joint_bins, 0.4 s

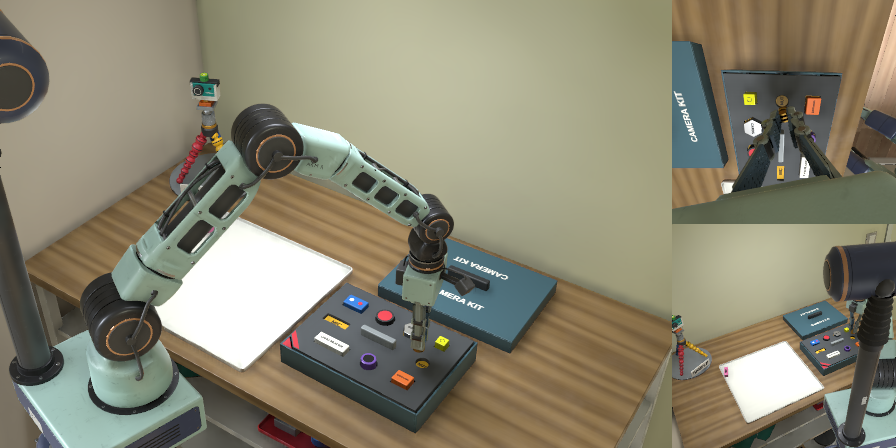R joints 14 41 -5 92 5 48 37, 543 -160 128, -1 1 -100, -86 -52 0, 13. Torso joints 396. Base. Camera -359 -1008 1307, 51 62 -59, 77 -64 -1

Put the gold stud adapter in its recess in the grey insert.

130 135 128 126 129 123 126 13 128 128 128 128
